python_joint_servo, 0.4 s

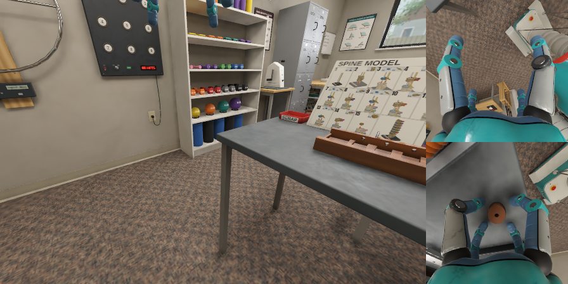R joints 97 79 -124 98 -75 49 116, 445 -449 13, 1 0 -100, -3 100 0, 57, tips 0 -34 123, 36 0 123, 0 36 124, -35 0 124. L joints 97 77 -57 119 -62 104 -20, 361 259 308, 0 0 -100, 0 -100 0, 126, tips 0 73 123, 73 0 123, 0 -73 123, -73 0 123. Torso joints 342. Base. Head 36 24. Camera 152 55 226, 74 54 -41, 59 -81 0
right.servo_j([1.691, 1.376, -2.165, 1.705, -1.313, 0.857, 2.018])
right.gripper.move(0.057)
right.move_thumb(0.000, -0.034, 0.123)
right.move_index(0.036, 0.000, 0.123)
right.move_middle(0.000, 0.036, 0.124)
right.move_ring(-0.035, 0.000, 0.124)
left.servo_j([1.702, 1.337, -0.998, 2.077, -1.082, 1.814, -0.355])
left.gripper.move(0.126)
left.move_thumb(0.000, 0.073, 0.123)
left.move_index(0.073, 0.000, 0.123)
left.move_middle(0.000, -0.073, 0.123)
left.move_ring(-0.073, 0.000, 0.123)
torso.move(0.342)
base.move(0.000, 0.000, 0.000)
head.move(0.630, 0.419)

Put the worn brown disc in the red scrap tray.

right.servo_j([1.690, 1.376, -2.168, 1.707, -1.318, 0.858, 2.022])
right.gripper.move(0.041)
right.move_thumb(0.000, -0.026, 0.123)
right.move_index(0.028, 0.000, 0.124)
right.move_middle(0.000, 0.028, 0.124)
right.move_ring(-0.025, 0.000, 0.124)
left.servo_j([1.703, 1.335, -0.998, 2.076, -1.082, 1.814, -0.354])
